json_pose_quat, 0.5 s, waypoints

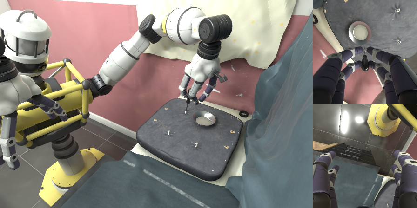R 479 -83 217, 0 0 -100, -58 81 0, 202, tips 29 -117 235, 29 116 235, -29 116 235, -29 -116 235. L 687 575 216, -20 12 -97, -9 -99 -11, 11, tips 29 19 235, 29 -18 235, -29 -22 235, -29 24 235. Camera 1106 -32 672, -62 53 -58, 65 76 0
{"right": {"position": [0.479, -0.083, 0.217], "rotation": [0.001, 0.306, -0.952, 0.000], "gripper": 0.202, "thumb": [0.029, -0.117, 0.235], "index": [0.029, 0.116, 0.235], "middle": [-0.029, 0.116, 0.235], "ring": [-0.029, -0.116, 0.235]}, "left": {"position": [0.687, 0.575, 0.216], "rotation": [0.058, -0.992, 0.040, 0.104], "gripper": 0.011, "thumb": [0.029, 0.019, 0.235], "index": [0.029, -0.018, 0.235], "middle": [-0.029, -0.022, 0.235], "ring": [-0.029, 0.024, 0.235]}}

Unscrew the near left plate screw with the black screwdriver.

{"right": {"position": [0.479, -0.083, 0.218]}, "left": {"position": [0.678, 0.601, 0.218], "rotation": [0.112, -0.896, -0.425, 0.057], "gripper": 0.012, "thumb": [0.029, 0.019, 0.234], "middle": [-0.029, 0.026, 0.209], "ring": [-0.029, -0.026, 0.209]}}
